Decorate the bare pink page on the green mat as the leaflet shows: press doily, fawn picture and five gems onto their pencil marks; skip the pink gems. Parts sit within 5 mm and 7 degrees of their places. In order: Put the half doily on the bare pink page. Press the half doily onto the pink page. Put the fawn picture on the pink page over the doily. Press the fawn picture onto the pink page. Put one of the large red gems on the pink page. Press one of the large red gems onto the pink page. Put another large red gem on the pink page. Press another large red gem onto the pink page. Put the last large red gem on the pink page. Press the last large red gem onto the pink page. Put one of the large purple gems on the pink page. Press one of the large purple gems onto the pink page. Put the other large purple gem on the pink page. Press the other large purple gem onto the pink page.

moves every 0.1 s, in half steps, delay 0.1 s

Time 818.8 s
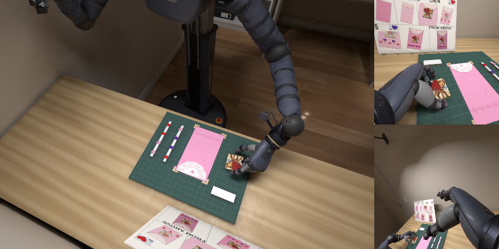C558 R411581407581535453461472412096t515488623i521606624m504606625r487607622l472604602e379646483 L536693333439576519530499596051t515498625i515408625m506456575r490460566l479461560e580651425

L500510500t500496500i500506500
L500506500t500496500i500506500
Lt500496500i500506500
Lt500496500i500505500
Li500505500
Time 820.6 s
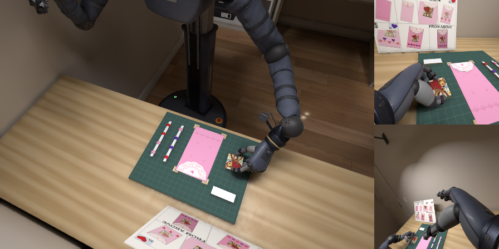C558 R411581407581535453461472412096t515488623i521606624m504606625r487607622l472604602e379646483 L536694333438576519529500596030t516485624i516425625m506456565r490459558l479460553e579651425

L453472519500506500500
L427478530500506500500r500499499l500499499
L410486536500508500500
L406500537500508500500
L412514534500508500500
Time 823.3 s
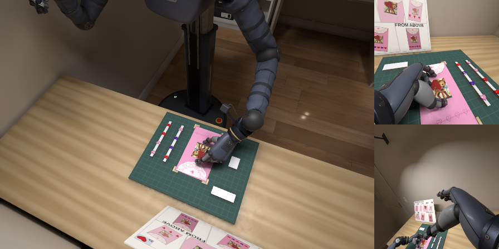C558 R411581407581535453461472412096t515488623i521606624m504606625r487607622l472604602e379646483 L506696345440576525539500592046t516495625i515411625m506456574r490459564l479461560e573657429

Lt500488499i501511500m500500497r500500498l501500497
Lt500486499i501512500r500500497
Lm500500497
L501492504498500502500t499497500i499502500m500501500r500501500
L502482502493498503500t499504500i499496500m500500502r500500502l500500502
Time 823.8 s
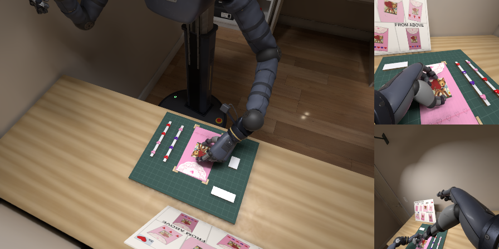C558 R411581407581535453461472412096t515488623i521606624m504606625r487607622l472604602e379646483 L506696345440576525539500592031t516485624i516422625m506456570r490460563l479461557e573657429

L495478489487498504500t499509500i499491500m500500504r500500502
L491484477485500504500t499509500r500500502
L485492465487500506500r500500502l500500501
L482498459491500505500l500500501
L488506472493500503500
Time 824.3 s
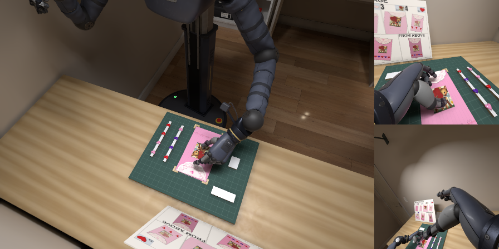C558 R411581407581535453461472412096t515488623i521606624m504606625r487607622l472604602e379646483 L504692339437576516538512592043t515493624i515414625m506457574r490460566l479461559e571658429

L495510489
L500518502
L500520502
L500518502
hold
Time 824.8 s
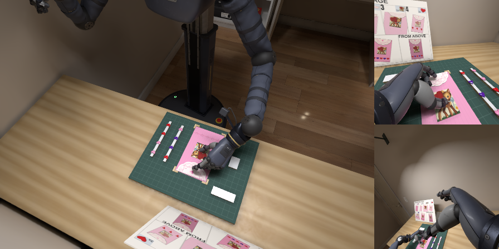C558 R411581407581535453461472412096t515488623i521606624m504606625r487607622l472604602e379646483 L503694336436575515538514592043t518493624i515413625m506457574r490460566l479461559e568659426

hold
L497510504t493503501i500498500
L497494504t492504501
L497478504
L500464502t493504499
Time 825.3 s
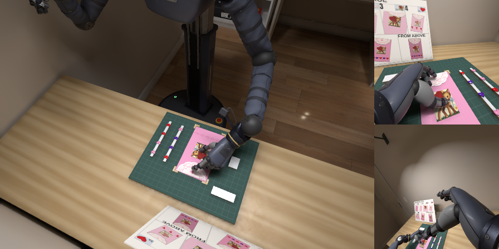C558 R411581407581535453461472412096t515488623i521606624m504606625r487607622l472604602e379646483 L503693337437576515538513592046t515495625i515412625m506457574r490460566l479461559e569659426

L500460500t500500499
L500474500t502499500
L500490500t503499500
hold
hold
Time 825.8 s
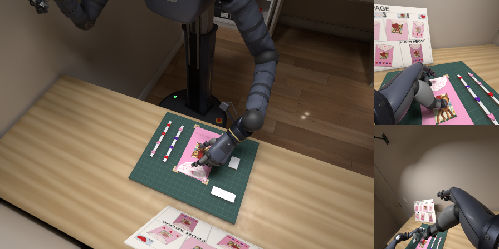C558 R411581407581535453461472412096t515488623i521606624m504606625r487607622l472604602e379646483 L503687337436576515538514592047t514495625i515412625m506457574r490460566l479461559e571658426

Li500499500
Lt500504500i500494500
Lt500510500i500489500
Lt501514499i501486498
Lt501513498i501490498
hold
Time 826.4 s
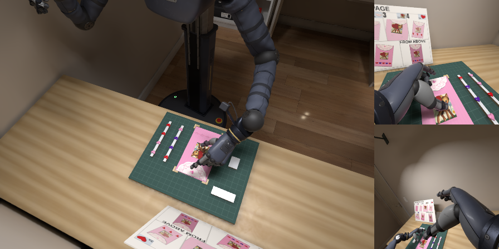C558 R411581407581535453461472412096t515488623i521606624m504606625r487607622l472604602e379646483 L503687337436576515538514592062t515505624i515400625m506457574r490460566l479461559e571658426

hold
hold
hold
hold
L490496513499502492500t500488502i500512502
L480490527496504485500t500484501i500518498
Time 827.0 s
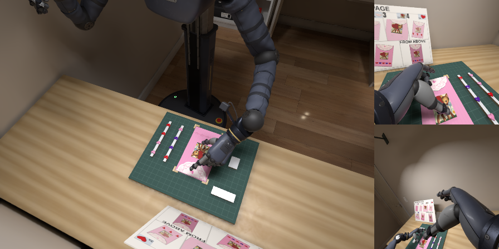C558 R411581407581535453461472412096t515488623i521606624m504606625r487607622l472604602e379646483 L502687337437576515538514592071t515512623i515395624m506457574r490460566l479461559e571658426

L472488540493504481500t500484496i500515495
L467490548493506479500t500488490i500513485
L465492549493506479500t500488484i500511486
L465494549493506479500t501489487i501511490
L463494549493506481500t501487492i502510496
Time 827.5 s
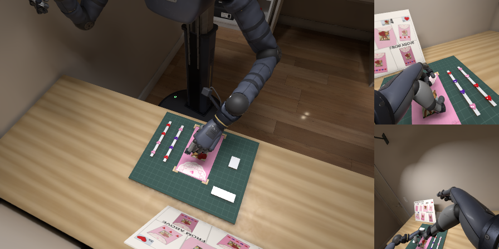C558 R411581407581535453461472412096t515488623i521606624m504606625r487607622l472604602e379646483 L496685347451586513544512589035t516489614i516421611m506457574r490460566l479461559e573657429

L462496551493506481500t501490497i501506499
L464500551493506479500t501490499i501505500
L465502549493506479500i500505500
L463506549493506479500t499504499i500502499m500500499r500500499
L463512549495506479500t499503500i500502500m500499500r499500500
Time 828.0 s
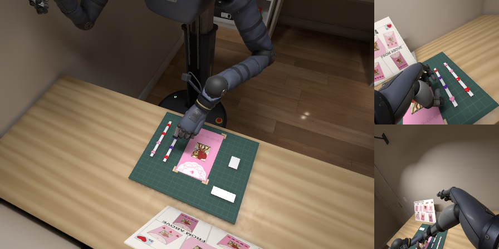C558 R411581407581535453461472412096t515488623i521606624m504606625r487607622l472604602e379646483 L486685362471595508551508585013t517472606i517433608m506457574r490460566l479461559e570659432

L465518547493506479500t500499500m500500501
L467522546493506479500t501497500m500500501
L470528542493506479500t501500500
L473532536495506479500t500498499i500504499m500500499r501500499l500500499
L480528525494506483500t500498500i500501500r501500500l501500500
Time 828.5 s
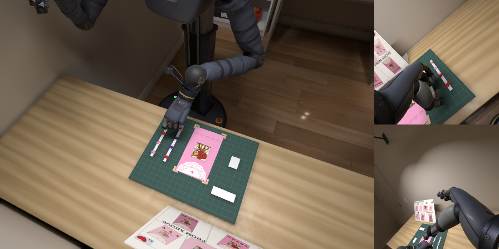C558 R411581407581535453461472412096t515488623i521606624m504606625r487607622l472604602e379646483 L477691374491600503557503582014t517474606i517434608m506456575r489460566l478461560e561664435

L486518516494504485500i500502499
L493510509i500499500
L497506506m500500501
hold
hold
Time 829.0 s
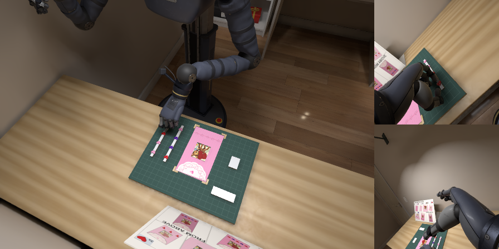C558 R411581407581535453461472412096t515488623i521606624m504606625r487607622l472604602e379646483 L475695377500600500559500581011t517472606i518435607m506457574r490460566l479461559e557666436

hold
L493508495
L487516490500502500500
L489518492
L496514497t500496500i500504500
L500510500t500495500
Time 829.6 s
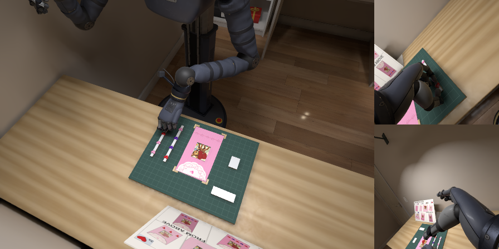C558 R411581407581535453461472412096t515488623i521606624m504606625r487607622l472604602e379646483 L473697376500600500559500580011t517472606i518435607m506457575r490460566l479461559e555667435

L502506500i500505500
Li500504500
Li500504500
Lt500498500i500504500
Lt500497501i500504501
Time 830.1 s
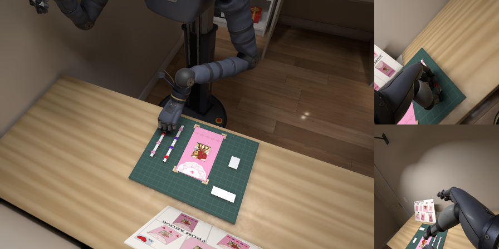C558 R411581407581535453461472412096t515488623i521606624m504606625r487607622l472604602e379646483 L473699375499600500559500580003t517467606i518441607m506457575r490460566l479461559e555667436

Lt500501500i500500501
L502504500t500499499i500502499m500500498r500500499l500500499
L502504500t501497497i501504497m500500497r500500497l500500497
Lm500500497
Lt501495498m500500497r500500497l501500497
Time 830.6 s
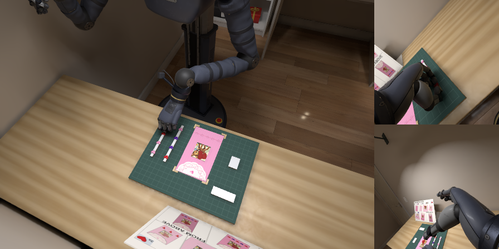C558 R411581407581535453461472412096t515488623i521606624m504606625r487607622l472604602e379646483 L473699375499600500559500580002t518466606i518442607m506456572r490460564l479461557e555667436

Lm500500497r500500497
Lm500500497l501499498
L502494500t500496498m500500497r500500497l500500498
L506486499
L523482491i501505498m500500497r499500497l500500498
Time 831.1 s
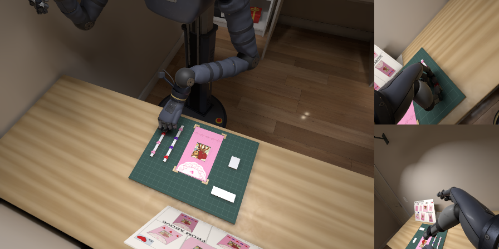C558 R411581407581535453461472412096t515488623i521606624m504606625r487607622l472604602e379646483 L473698376500600500559500580002t518466606i519442607m506456568r491460560l479461554e555667436

L547482483
L570486474m500500497r500499498l500499498
L585488468
L592492465
L592496465m500499499r499498499l500499499
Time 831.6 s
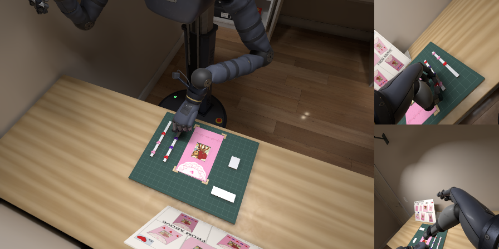C558 R411581407581535453461472412096t515488623i521606624m504606625r487607622l472604602e379646483 L487694370500600500559500580002t518466606i519442608m507456564r490460557l479460552e568661434

L592500465e564454507
L592506467e557452510
L589512468
L583514470
L564516475
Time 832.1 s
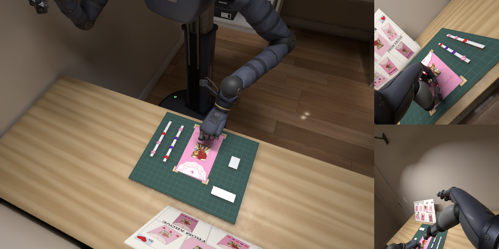C558 R411581407581535453461472412096t515488623i521606624m504606625r487607622l472604602e379646483 L514695360499600500560500580003t518466606i519442608m506455563r490458556l478459551e585647435

L543514484
L522508491
L508504497
hold
hold
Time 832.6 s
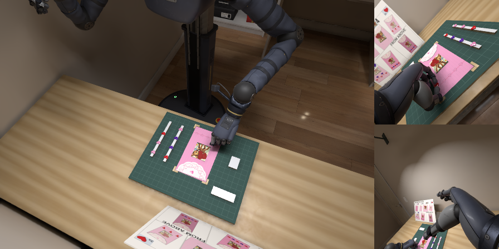C558 R411581407581535453461472412096t515488623i521606624m504606625r487607622l472604602e379646483 L523698357500600500559500580003t518466606i519442608m506455563r490458556l478459551e590642436

L498508500
L498514500t500497499i500503499r500499500
L498514502t500499500i500501500
L500510502t500501500i500499500r500501500
L500504500t500503500i500498500r500501500
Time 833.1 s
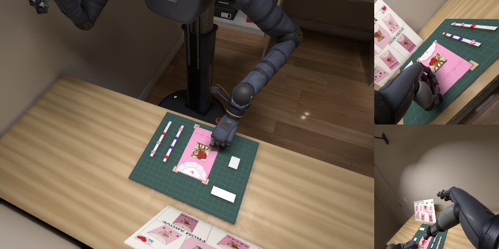C558 R411581407581535453461472412096t515488623i521606624m504606625r487607622l472604602e379646483 L522700357500600500559500580003t518466606i519442608m506455563r490457556l478459551e590643436

Lt500504501i500496500
Lt500505500i500494500
L500500500
L502490502498500502500t500503500i499496501
L500482500491500507500t500502500
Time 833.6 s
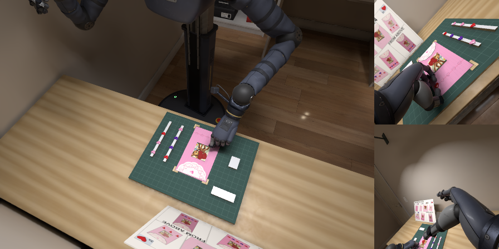C558 R411581407581535453461472412096t515488623i521606624m504606625r487607622l472604602e379646483 L522700357500600500559500580011t518472606i519436607m506455563r490458556l478459551e589643436

L494482487482500514500t500499500m500501504r500500503l500501501
L487488476477500517500m500500506r500501504l500502505
L491498480484500512500m500500506r500503504
L497510492m500500506r500501506
L500518498m500501505l500499503
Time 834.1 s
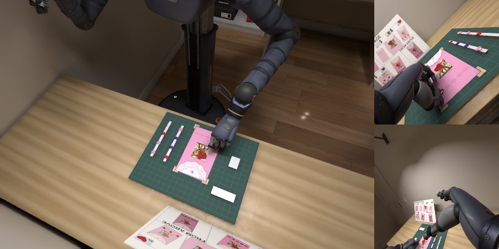C558 R411581407581535453461472412096t515488623i521606624m504606625r487607622l472604602e379646483 L520698353489599486559517579011t518471606i518435608m506456569r490460561l478461555e589644440

L500520502l501499503
L500516502r500500502l501500502
Lt500502502
Lr500500501l500501501
Lt501503504
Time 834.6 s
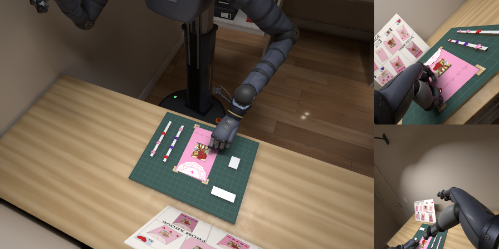C558 R411581407581535453461472412096t515488623i521606624m504606625r487607622l472604602e379646483 L520699353489598486559518579009t517469604i518435608m506457573r490460565l479460558e588644440

hold
hold
L500496500t501506505i500498500m500500501
L496482501t501505505i500499500
L477476507502498498500
L454478514505498497500t500499499i500501500
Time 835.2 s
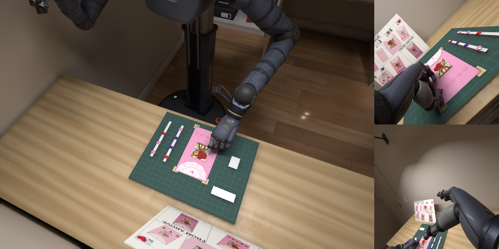C558 R411581407581535453461472412096t515488623i521606624m504606625r487607622l472604602e379646483 L520698353490599487559517579014t518474608i518434608m506457574r490460566l478461559e589644440

L428482520505500495500t500497498
L414486524507500495500
L408490523507500495500t500498499
L407494525507500495500
L407498525507500495500
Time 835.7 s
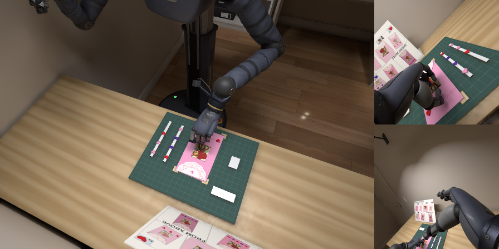C558 R411581407581535453461472412096t515488623i521606624m504606625r487607622l472604602e379646483 L504693358493599491558511580012t518472607i518434608m506457574r490460566l478461559e576655437

L407502525507500495500
L409506525507500495500
L416506522507500497500
L435508517505500497500
L456508512505500497500
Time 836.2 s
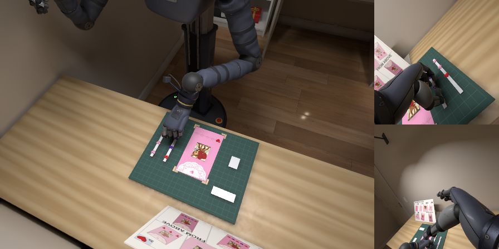C558 R411581407581535453461472412096t515488623i521606624m504606625r487607622l472604602e379646483 L477694365498600498559503581011t518471607i518434608m506457574r490460566l478461559e555666431

L477504507
L492500503
hold
hold
hold
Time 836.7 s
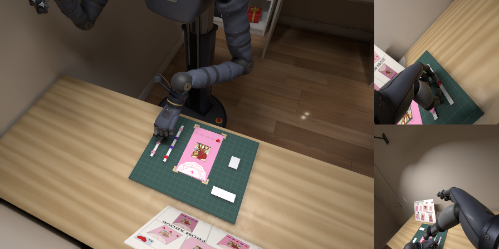C558 R411581407581535453461472412096t515488623i521606624m504606625r487607622l472604602e379646483 L471695367500600500559500581011t518471607i518434608m506457574r490460566l478461559e549668430

L493508495
L487516492
L489518492
L497516495t499497500i500504500
L500512500t499496500i500505500
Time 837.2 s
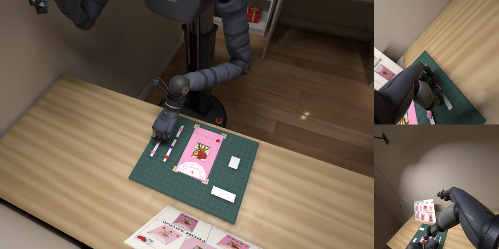C558 R411581407581535453461472412096t515488623i521606624m504606625r487607622l472604602e379646483 L469698365500600500559500581011t518471607i518435608m506457574r490460566l478461559e548668430

Li501505500
L502506500t500497500i500505500
Li501505500
Lt501498500i501505500
Lt501498500i500499500
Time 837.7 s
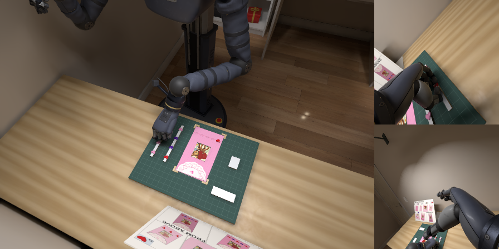C558 R411581407581535453461472412096t515488623i521606624m504606625r487607622l472604602e379646483 L468699365499600500559501581002t517467606i519442608m507457574r490460566l478461559e548669430

Lt500500499i500501499
L502504502t500498498i500503498m500500498r500500498l501499499
L502502500t501498498i501505498m500500497r500500497l501499497
Lt501497499m500500497r500500497
Lm500500497r500500497l500500498
Lm500500497r500500497l500500498
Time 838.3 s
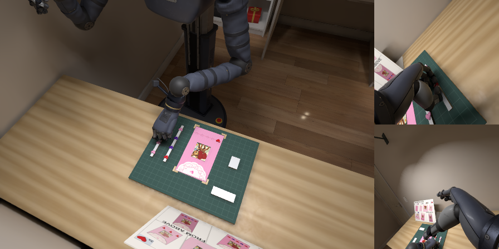C558 R411581407581535453461472412096t515488623i521606624m504606625r487607622l472604602e379646483 L469699365500600500559500581002t518466606i519442607m507457571r490460563l479460556e548669430

Lm500500497r500500497l500500498
L502494500m500500497r500500497l501499498
L506488501
L525480497500500500500t500496498i500505498m500500497r500499497l500499498
L551480495
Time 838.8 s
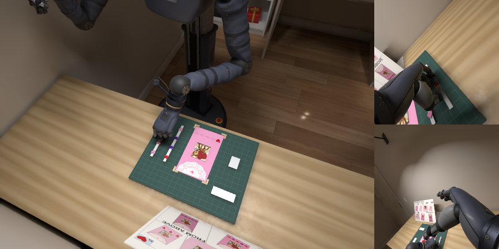C558 R411581407581535453461472412096t515488623i521606624m504606625r487607622l472604602e379646483 L470697366500600500559500581002t518466606i519442607m507457567r490460559l479459553e548668430

L578484493m500500497l500499498
L596488490
L602494490m500499498r500499499
L602500490
L598508490
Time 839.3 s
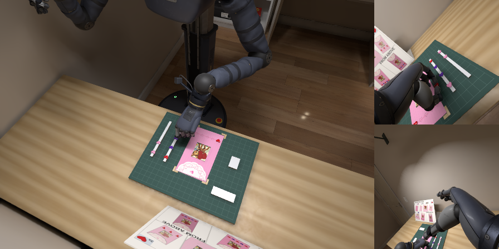C558 R411581407581535453461472412096t515488623i521606624m504606625r487607622l472604602e379646483 L490694364500600500559500581002t518466606i518442608m507456563r490459557l479458551e566662432

L590516491m500499500r499498499e563458527
L570518494500502500500e543468524
L547516497
L525510497
L510506497
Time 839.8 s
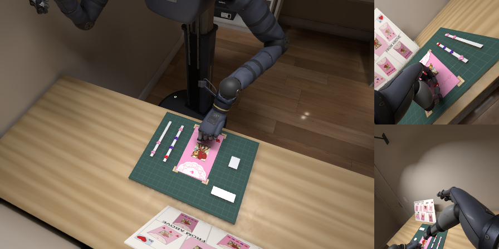C558 R411581407581535453461472412096t515488623i521606624m504606625r487607622l472604602e379646483 L511697362499600500560500580003t518466606i518442608m507455563r490457556l478458551e581651439

hold
hold
hold
L498506502
L496514501t500497498i501504498
L496514501t500499500i500501500
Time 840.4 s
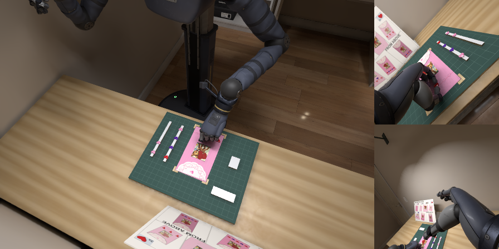C558 R411581407581535453461472412096t515488623i521606624m504606625r487607622l472604602e379646483 L512699362500600500559500580003t518466606i518442608m507455563r490457556l478458551e582651439

L498510500t500501500i500499500
Lt500503500i500498500
Lt500504500i499496500
Lt500505500i499494500
L500500500i499493501m500501505r500502504l500502502
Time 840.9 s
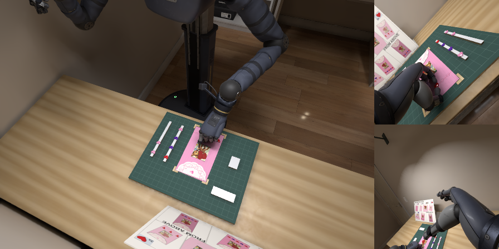C558 R411581407581535453461472412096t515488623i521606624m504606625r487607622l472604602e379646483 L512700362500600500559500580007t518470606i518440607m507455563r490457556l478458551e581652439

L502490502498500502500i499494501m500501506r500501504l501503503
L502480500491500507500i499495501m500500506r500502507l500501504
L494482487482500514500t500499500i500499500m500500506r500500504l500501503
L488488474477500517500i500501500m500501505r500500503
L491500480484500510500i500502500r500500502l500500502
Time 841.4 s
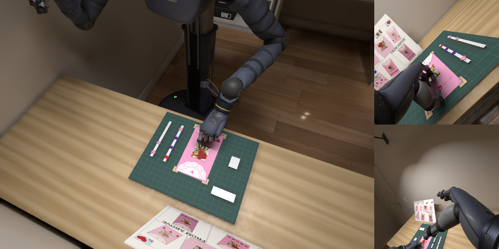C558 R411581407581535453461472412096t515488623i521606624m504606625r487607622l472604602e379646483 L511698360494600493559509580013t518472606i517433608m507456570r490459562l478460555e581651442

L497510493r500500502l501500502
L500518500m500500501r500500502
L500520500500500502500l501500502
L500516500r500501501
L500514500t500501502r500501501
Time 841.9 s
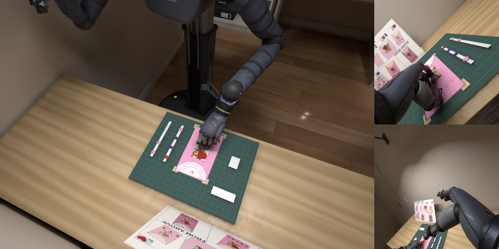C558 R411581407581535453461472412096t515488623i521606624m504606625r487607622l472604602e379646483 L510699358489598486559518579010t517470604i517434608m507457574r490459565l479461558e580652444

Ll500500501
hold
Lt500502504
hold
L500510498t501505505i500499500
L500496498t501506505
